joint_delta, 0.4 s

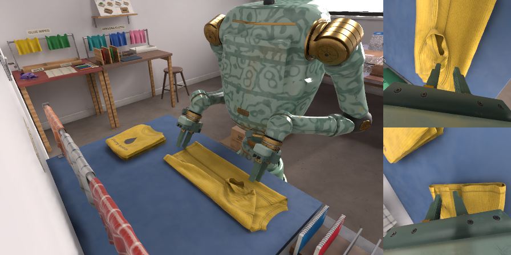R joints -18 1 -16 127 141 87 78, 343 -169 811, 52 -1 -85, -85 -1 -52, 28. L joints -25 17 -25 135 11 -88 146, 276 177 812, 50 0 -87, -87 0 -50, 30. Torso joints 363. Base. Camera 813 526 1376, -52 -69 -50, -78 62 -4

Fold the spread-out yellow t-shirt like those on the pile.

R608537489525421830367508 L550386532519641253493506 T501
